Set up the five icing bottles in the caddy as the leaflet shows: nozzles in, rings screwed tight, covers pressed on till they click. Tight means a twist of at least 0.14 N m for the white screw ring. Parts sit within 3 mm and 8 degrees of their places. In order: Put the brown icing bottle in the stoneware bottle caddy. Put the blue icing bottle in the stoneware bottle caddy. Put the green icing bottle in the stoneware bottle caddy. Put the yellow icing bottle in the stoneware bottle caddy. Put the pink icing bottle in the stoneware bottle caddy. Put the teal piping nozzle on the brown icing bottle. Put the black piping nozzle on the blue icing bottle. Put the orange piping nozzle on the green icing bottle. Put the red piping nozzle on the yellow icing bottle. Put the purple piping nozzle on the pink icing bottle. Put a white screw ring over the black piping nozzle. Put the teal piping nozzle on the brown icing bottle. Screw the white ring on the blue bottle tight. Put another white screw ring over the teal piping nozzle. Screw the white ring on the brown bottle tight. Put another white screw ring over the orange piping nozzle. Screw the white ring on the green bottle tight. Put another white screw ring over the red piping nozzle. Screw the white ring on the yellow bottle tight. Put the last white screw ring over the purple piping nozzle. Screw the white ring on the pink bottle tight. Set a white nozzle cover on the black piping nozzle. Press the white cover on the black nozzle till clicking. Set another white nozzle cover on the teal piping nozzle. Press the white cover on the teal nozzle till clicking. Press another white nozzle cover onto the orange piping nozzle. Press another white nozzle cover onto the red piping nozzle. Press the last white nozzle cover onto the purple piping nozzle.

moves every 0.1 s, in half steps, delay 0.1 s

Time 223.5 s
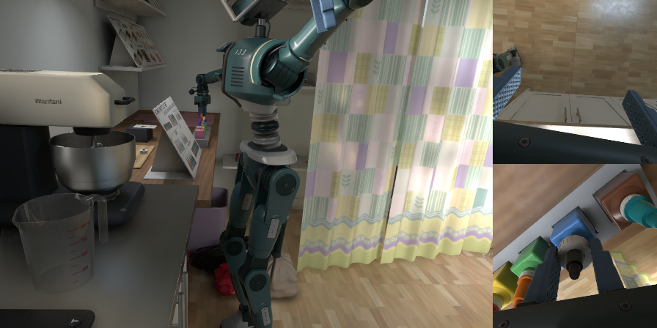C517 R439585753500600500547500588032e499509712 L538482432532595498492500400110e565451489

R499502498500608500500
R500502500498608501500e498502501
R500502500498610501500
R500502500500608500500e498502501
R499502498500608500500
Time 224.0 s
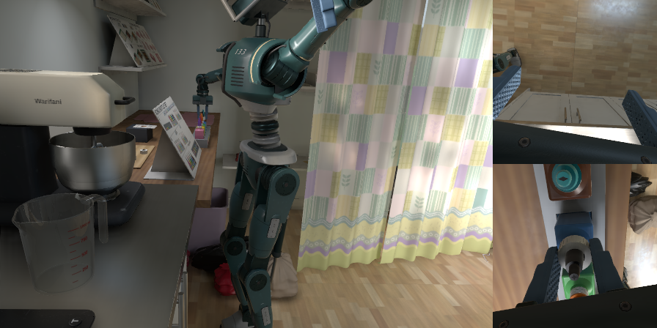C517 R439585753500600500600500509032e499508712 L538482432532595498492500400110e565451489

R500502500498608501500e498500501
R500502500498610501500
R500502500500608500500e498500501
R499502498500608500500
R500502500498610501500e498500501
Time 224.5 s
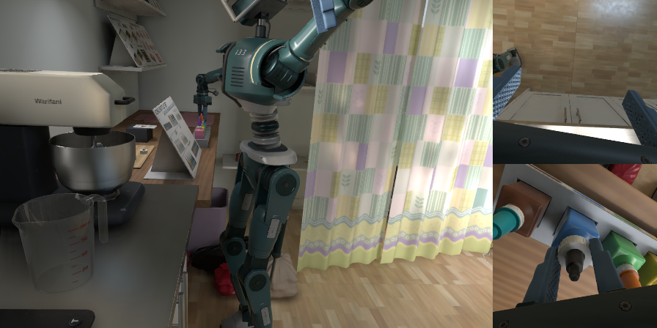C517 R439586753500600500563500422032e498507713 L538482432532595498492500400110e565452489

R500502500498610501500
R500502500500604500500e498502501
R499502498500586500500
R500502500500560500500
R500502500498530501500
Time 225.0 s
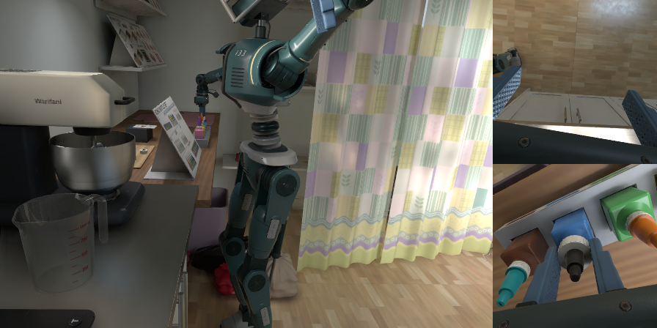C517 R439586753500600500481500402032e498507713 L538482432532595498492500400110e565452489

R500502500498510501500
R500502500500502500500
hold
hold
R500502500500496500510
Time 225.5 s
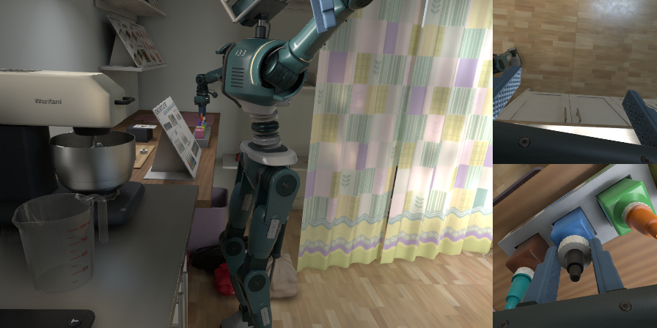C517 R439586753500600500472500404032e498507713 L538482432532595498492500400110e565452489

R500500500500486500500
R500500500500450500500
R500498500500412500500e502506499
R500500500500388500500
R501500502500382500500e502506499
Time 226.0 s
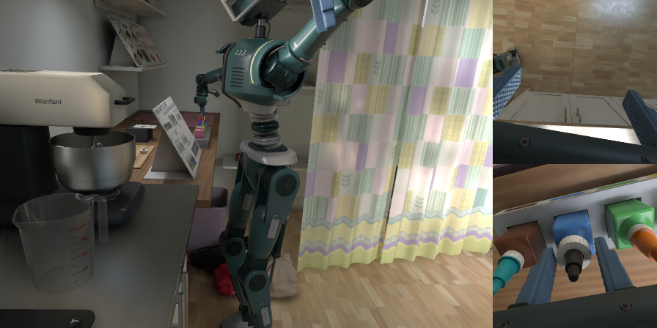C517 R439585753500600500516500401042e498507713 L538482432532595498492500400110e565452489

R500500500500380500500
R500500500500380500500e504508500
R500502500500382500500 Le497508499
R500500500500380500500e502506499
R498498501501380502500
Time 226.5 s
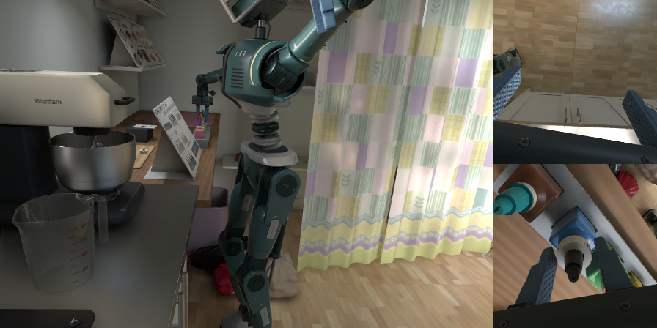C517 R439586753501600500595500468042e498508713 L538482432532595498492500400110e565452489

R500502500500380500500e500506500
R500500500500380500500
R498498501500380500500e500506500
R500500500500380500500
R500500500500380500500e502504499
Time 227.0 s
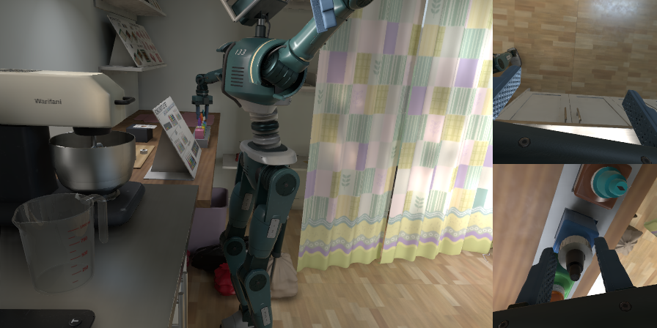C517 R439586753500600500572500569042e498509712 L538482432532595498492500400110e566452489

R500500500500380500500
R500500500500380500500e502506499
R500500500500380500500
R500500500498380501500e502506499
R500500500500380500500
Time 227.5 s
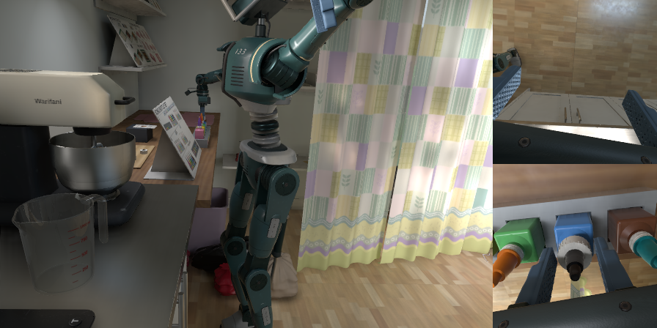C517 R439586753500600500473500596042e499510712 L538482432532595498492500400110e566451489

R500500500501380502500e504502500
R500500500500380500500
R500500500500380500500e502506499
R500500500500380500500
R500502500500382500500e503506498
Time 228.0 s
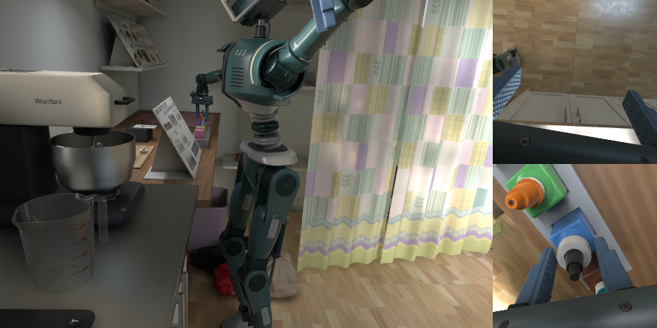C517 R439586753500600500402500520042e499510712 L538482432532595498492500400110e565452489

R500500500500380500500
R500498500500384500500
R500500500500412500500e502502499
R500500500500444500480
R500500500500474500500
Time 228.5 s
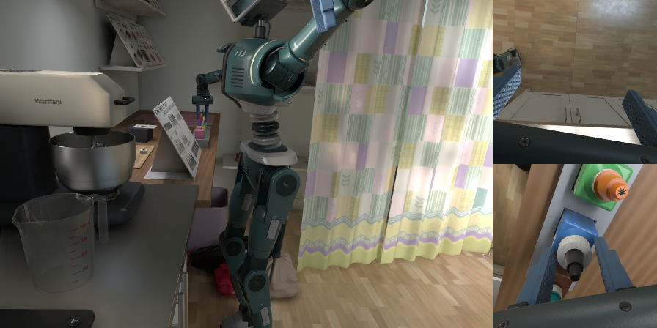C517 R439586753500600500423500437042e499511712 L538482432532595498492500400110e565452489

hold
hold
hold
hold
R500502500500546500500
R500502500500590500500e502500499
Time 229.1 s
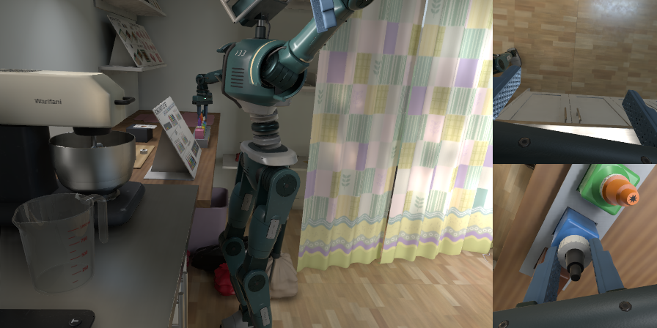C517 R439586753500600500428500430032e499511712 L538482432532595498492500400110e565452489

R500502500500608500500
R500502500500610500500e500502500
R500502500500610500500
R500502500500612500500
R500502500500610500500e502500499
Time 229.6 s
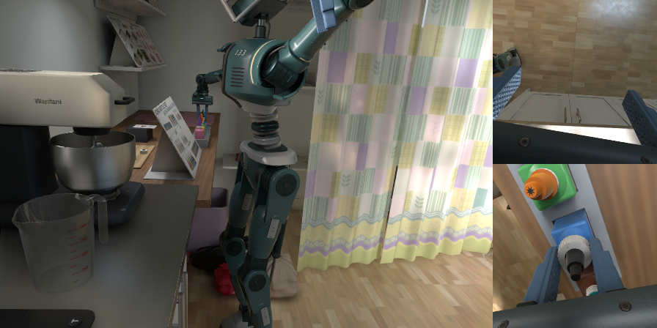C517 R439586753500600500402500521032e499510712 L538482432532595498492500400110e565452489

R500502500500610500500
R500502500498610501500e500502500
R500502500498610501500
R500502500500612500500e500500500
R500504500500612500500
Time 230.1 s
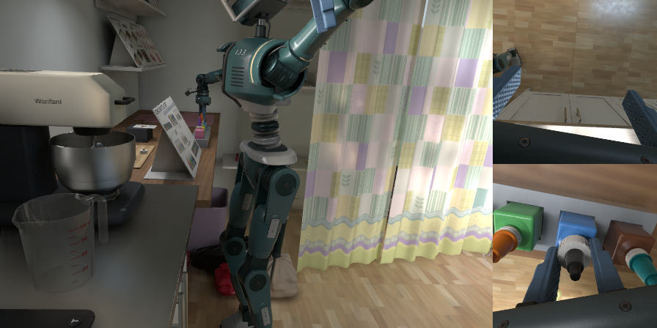C517 R439586753500600500465500594032e499510712 L538482432532595498492500400110e565452489

R500502500498610501500e500500500
R500502500498612501500
R498504501500612500500e502504499
R497504499500610500500
R500502500498610501500
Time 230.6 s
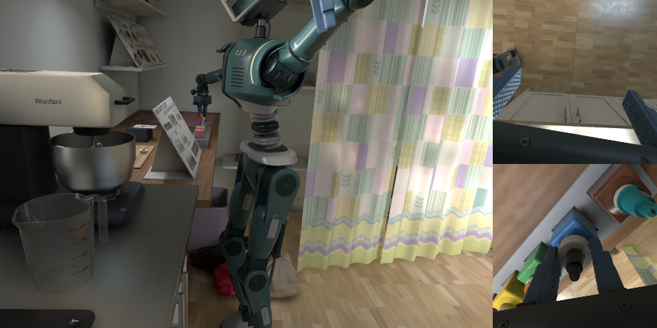C517 R439586753500600501561499580032e499509712 L538482432532595498492500400110e565452489

R500502500498610501500e502500499
R500504500500612500500
R498504501500612500500
R498504501498610501500e500502500
R500504500498610501500 Le500500500
